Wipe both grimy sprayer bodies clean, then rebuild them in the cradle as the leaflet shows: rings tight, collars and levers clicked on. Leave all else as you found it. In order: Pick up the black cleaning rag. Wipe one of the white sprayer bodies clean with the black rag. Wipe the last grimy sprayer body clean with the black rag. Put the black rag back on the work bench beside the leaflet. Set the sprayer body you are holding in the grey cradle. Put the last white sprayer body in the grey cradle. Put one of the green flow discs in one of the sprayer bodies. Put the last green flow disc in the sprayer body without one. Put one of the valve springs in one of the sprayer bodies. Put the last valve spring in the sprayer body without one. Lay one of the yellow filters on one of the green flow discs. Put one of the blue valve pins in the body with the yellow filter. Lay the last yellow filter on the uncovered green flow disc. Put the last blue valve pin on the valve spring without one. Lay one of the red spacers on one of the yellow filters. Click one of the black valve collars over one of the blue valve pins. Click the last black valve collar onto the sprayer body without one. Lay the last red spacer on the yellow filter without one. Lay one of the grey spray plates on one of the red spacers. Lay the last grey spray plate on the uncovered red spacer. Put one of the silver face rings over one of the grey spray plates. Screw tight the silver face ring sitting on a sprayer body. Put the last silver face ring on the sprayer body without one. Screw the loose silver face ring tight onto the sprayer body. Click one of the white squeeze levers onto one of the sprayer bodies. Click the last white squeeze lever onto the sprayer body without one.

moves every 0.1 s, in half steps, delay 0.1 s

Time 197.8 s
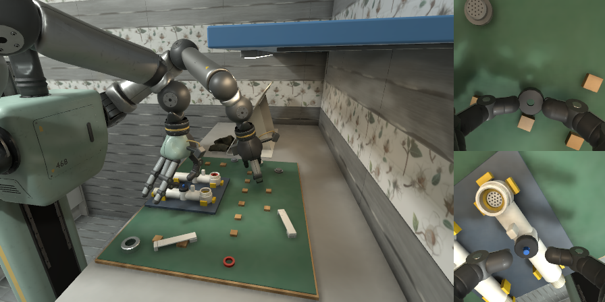C521 R471579391501600499437500422030t500475629i523600631m500522630r477602629e428484331 L522588421525596509509507401020t500521629i523412641m500483631r477413641e463496473

R552494405496476494500 L403450516r500500499
R555498403496476494500 L401458509r500501500e460458529
R555500403496478494500 L397470493e458452509
R553500403496478494500 L394482478r500503502e467464495
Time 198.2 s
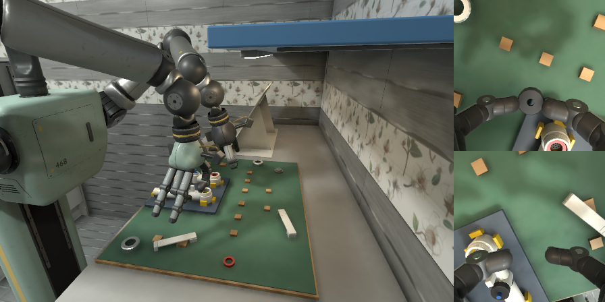C521 R485578369506600497454500411030t500475629i523600631m500522630r477602629e423483322 L499577425526596509509507401020t500521629i523412641m500483631r477415642e452484483

R551498406494478493500e503520471 L397492467e481478484
R552506409493476495500e515536463 L410502467e492486477
R550520410493474495500e521546459 L431508474499498502500e498492480
R537534431493478495500e520544467 L457510484
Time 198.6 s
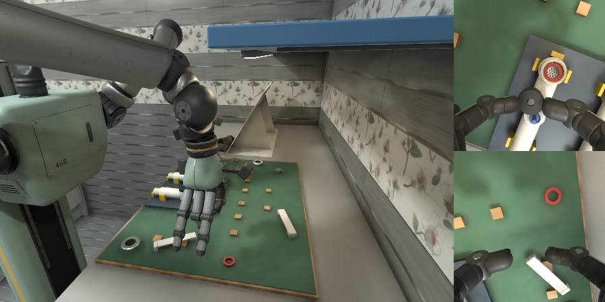C521 R496579348510599495470498405030t500475629i523600631m500522630r477602629e425489314 L478576419526596510509508401020t500521629i523412641m500483631r477418643e449480479

R520546463495484496500e517536479 L478504495499500502500
R506538490497492497500e512522492
Re508510497
hold
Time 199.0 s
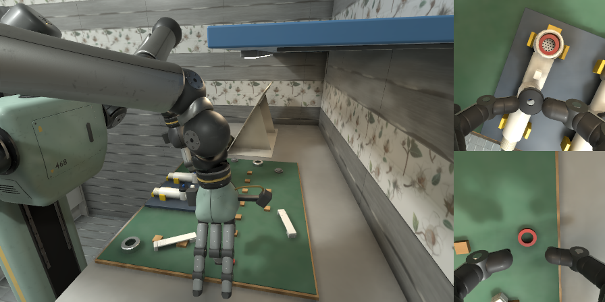C521 R501587340513599494480496402030t500475629i523600631m500523630r477602629e427494311 L474577417526596510509507401020t500521629i523412641m500483631r477418643e449480479

hold
R497500501
hold
hold
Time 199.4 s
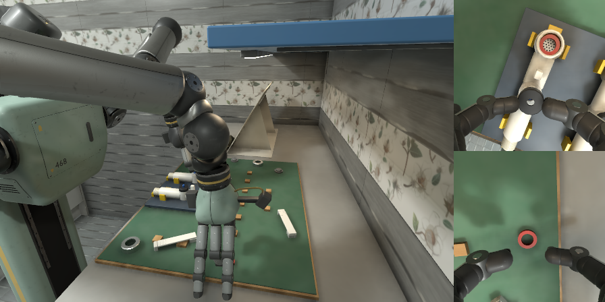C521 R501587340513599493480496402030t500475629i523600631m500523630r477602629e427494311 L474577417525596510509507401020t500521629i523412641m500483631r477418643e449480479

R498498504
hold
hold
hold
R500516500498498499500t500501500i500502498m500499500e510520496 L499502502
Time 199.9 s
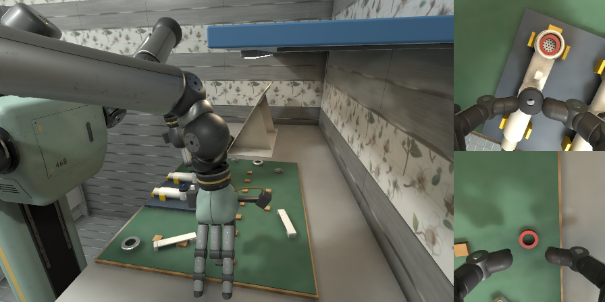C521 R501587341513599493480496402030t500475629i523600631m500523630r477602629e427494311 L474577417525596510509507401020t500521629i523412641m500483631r477418643e449480479

R501532498t500503499i500501499m500496498r500497502e518536488 L498504504
R502534496t500502500i500502498m500499500r500500499 L499508502
R501522498m500498500r500501500 L498510499
R498512499t500503499i500500499m500496499r500498502 L496510500
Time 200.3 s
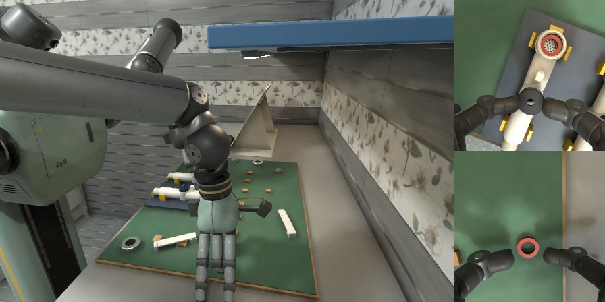C521 R502593340513599493481496402026t500477628i523599632m500521630r477601630e430499309 L475579418525596510509507401020t500521629i523412641m500483631r477418643e450481479

Rt500499500i500503497m500500501r500501499 L497510503
Rt500500501 L497510501
Rt500500501i500507494 L497512501
L497516501
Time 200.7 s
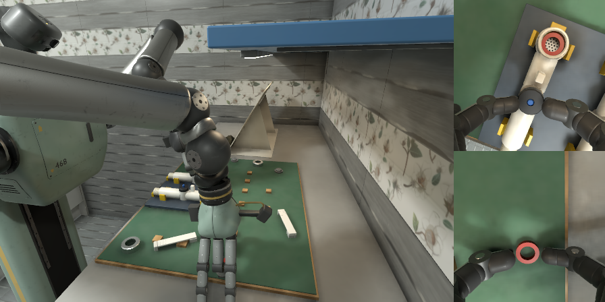C521 R501594340513599493481495402025t500477629i523598633m500520631r477601630e430500309 L474581418525596510509507401020t500521629i523412641m500483631r477418643e451482478

Ri500504496m500501500r500501500 L497520501
Ri500501499 L497522501t500497500m500507497
L497528501
L497528501
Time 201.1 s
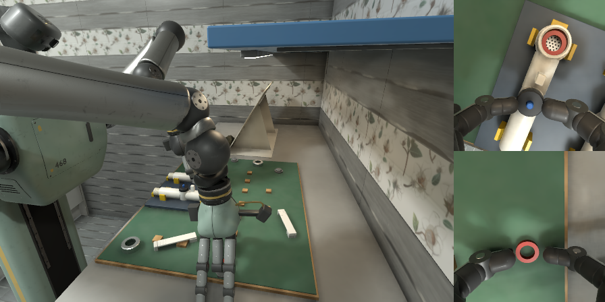C521 R501594340513599493481496402026t500478629i523602629m500521631r477604628e430500309 L474583418526596509510507401021t500521628i523412641m500482629r477418643e452483478

hold
L497512501
L497500501
L497490501
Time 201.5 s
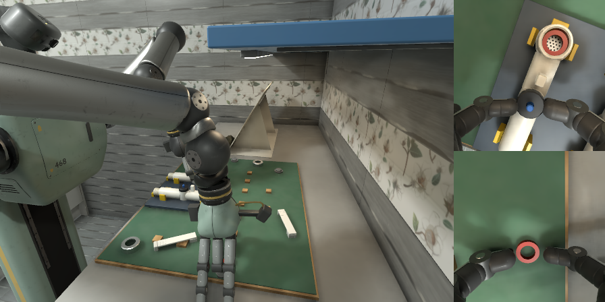C521 R501594340513599493481496402026t500478629i523603629m500521631r477603629e430500309 L474584418526596509509507401022t500521628i523412641m500482627r477418643e452483478

L497484501
L498490499t500496498
L498498499
hold
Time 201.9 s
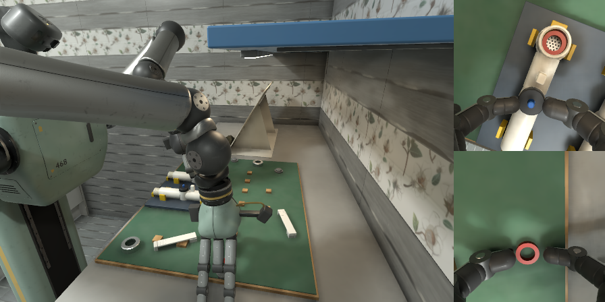C521 R502594340513599493481495402026t500478629i523603629m500521631r477603629e430500309 L474582418525596510509507401020t500522630i523412641m500484630r477418643e452483478

L497500501
hold
hold
Rt500502500m500498500 Lt500497499m500505498
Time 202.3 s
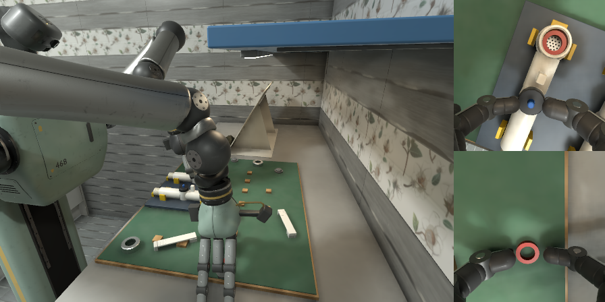C521 R502594340513599493481495402026t500478629i523603629m500521631r477603629e430500309 L474582418525596510509507401020t500522630i523412641m500483630r477418643e452483478

Rt500505500m500495500 Lt500499499m500502499
Rm500495500 Lt500501500m500499500
Rt500504500m500495500
Rt500503500m500495500 Lt500502500m500499500
Rt500499499i500499501m500497498 Lm500498500
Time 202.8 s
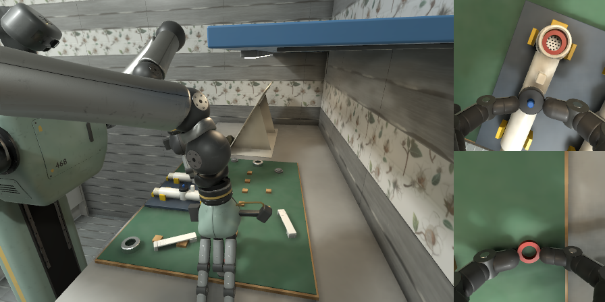C521 R501594340513599493481496402018t500482629i523603629m500517631r477603629e430500309 L474582418525596510509507401022t500522630i523412641m500483631r477418643e452483478

Rt500501498i500496504m500494497r500497503 Lt500504500i500498499m500496500r500497499
Ri500494505m500495497r500493506 Lt500502500i500492494m500495500r500489493
Rt500503498i500493506m500495498r500492506 Li500492494r500488492
Ri500494505r500493506 Li500491493r500490493
Ri500496503r500494505 Lr500489492
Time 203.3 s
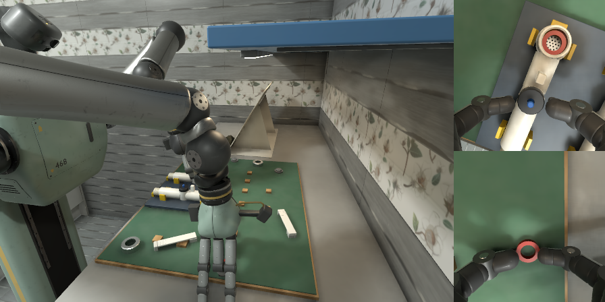C521 R501594340513599493481495402017t500481629i523596635m500515630r477597634e430500309 L474582418525596510509507401029t500525629i523408638m500478631r477410639e452483478

Rr500493504 Li500492493r500492493
Rr500497502 Li500496496r500494495
Lt500499500i500496496
Li500496496r500496496
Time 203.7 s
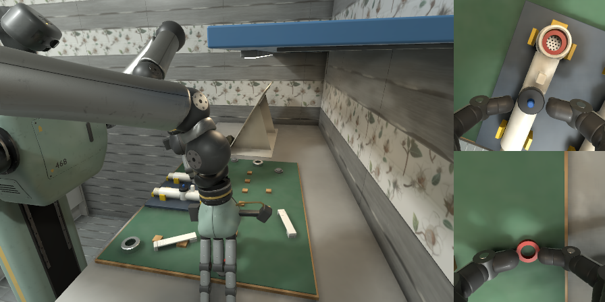C521 R501594340513599493481495402017t500481629i523592638m500516630r477587641e430500309 L474582418525596510509507401030t500525629i523403634m500477631r477400632e452483478

R499496502 L499496502500498500500t500501500i500493494m500498500
R497480503 L499480502497490501500t500504500m500496500
R494462509 L502466505494478500500i500496496r500498498
R484452539i500499501 L511466520486452498500e475482524
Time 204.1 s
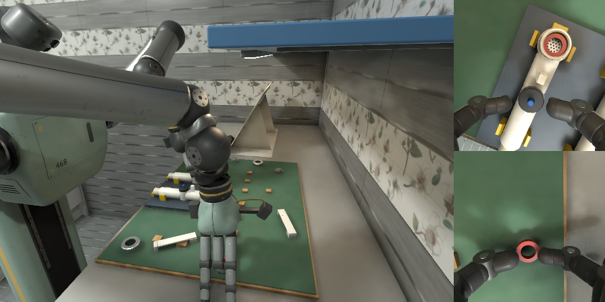C521 R501590341513599493481496402017t500481629i523592638m500515631r477587641e429498309 L475579418524596510518505402035t500527629i523397629m500474631r477400632e450482480

R473454571 L522476537481428499500e476486538
R469468593 L530488549478420500500e494508547
R467484603 L536498554480418501500e507524552
R467490607 L539500557480416501500e509528551
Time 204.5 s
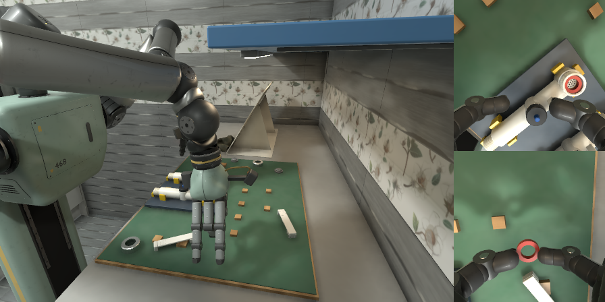C521 R495583359513599493481495402017t500481629i523590639m500515631r477587641e430493317 L481576427519598507569492428037t500528629i523398629m500474631r477401632e447482490

R465490607 L539500557482416501500e506528550
R464490604 L536498556484418502500e504526543
R466490600 L536500556486418503500e504526538
R470490583e504482560 L536498554487416501500e499518530
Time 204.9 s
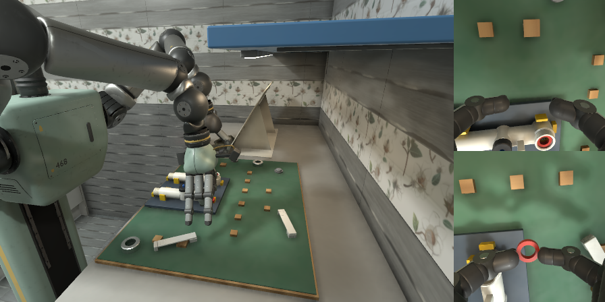C521 R489582380513599492481495402017t500481629i523590639m500515631r477587641e433491327 L489576438514599505597488477037t500528629i523398629m500474631r477401632e448487499

R477494562e497480550 L538500556488414502500e493508523
R487496531e498490527 L536498556490414503500e496508520
L535498551490416503500e503518519
R499498497 L536502549491416505500e508522516
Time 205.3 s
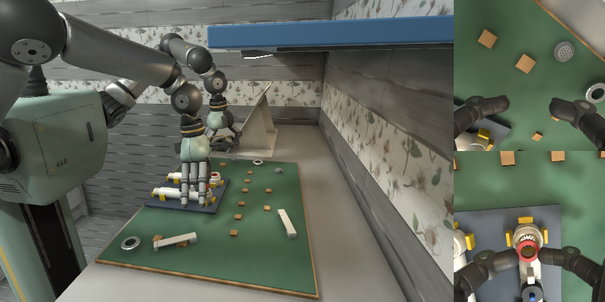C521 R485581391513599492480495402017t500481629i523590639m500515631r477587641e433488337 L498576452508600503586492550037t500528629i523398629m500474631r477401632e447491506

R499498497502500501500 L532506548491418505500e512524513
L526520541494416504500e515528511
L518534529496418505500e520532508
L510540517498434504500e520530504
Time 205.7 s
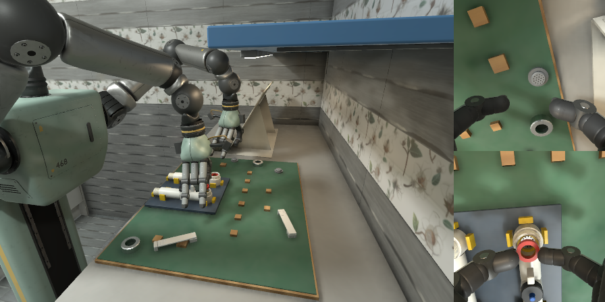C521 R485581391513599493480496402017t500481629i523590639m500515631r477587641e433488337 L505580461502600500541499591037t500528629i523398629m500474631r477401632e450497510

L505536509499452502500e516524502
L499520502499476502500
hold
hold
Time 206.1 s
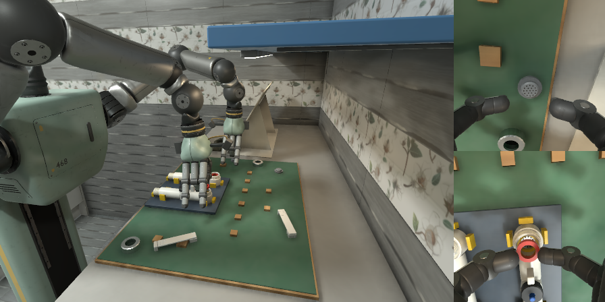C521 R485581391513599493480496402017t500481629i523590639m500515631r477587641e433488337 L506586462500600500519500598037t500528629i523398629m500474631r477401632e451500510

L498498499501500498500
hold
hold
L497498497
hold
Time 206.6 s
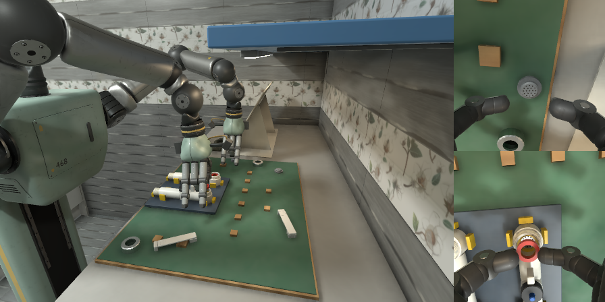C521 R485581391513599493480496402017t500481629i523590639m500515631r477587641e433488337 L506586462500600500519500598037t500528629i523398629m500474631r477401632e451500510

R497498497
hold
hold
hold
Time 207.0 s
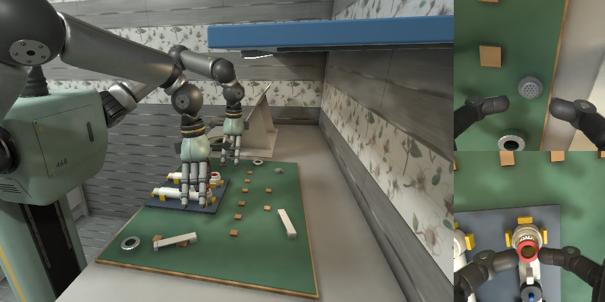C521 R485581391513599493480496402017t500481629i523590639m500515631r477587641e433488337 L506586462500600500519500598037t500528629i523398629m500474631r477401632e451500510

R499504497 L496514498
R499508497 L496530498
R498508499 L496532500
R498506499 L497524501
